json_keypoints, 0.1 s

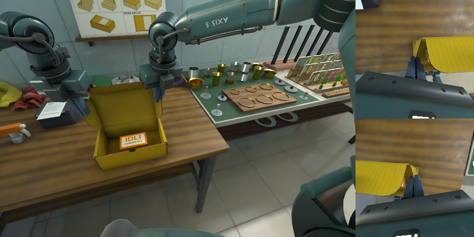R 529 -105 174, 29 9 -95, 23 -97 -3, 2. L 526 114 176, 16 -7 -98, -32 -95 2, 2. Base. Camera 109 -28 439, 72 -25 -64, -33 -95 0
{"right": {"points": [493.6, -116.6, 288.5, 526.3, -94.8, 174.6, 531.2, -115.8, 174.0]}, "left": {"points": [506.8, 123.2, 293.9, 522.1, 104.2, 175.9, 529.1, 124.7, 175.5]}, "base": [0.0, 0.0, 0.000]}

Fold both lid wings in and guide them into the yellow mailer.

{"right": {"points": [483.8, -104.2, 284.9, 522.8, -90.2, 171.8, 524.1, -110.1, 171.6]}, "left": {"points": [495.7, 111.9, 291.1, 518.1, 97.5, 173.6, 521.3, 117.2, 173.5]}}
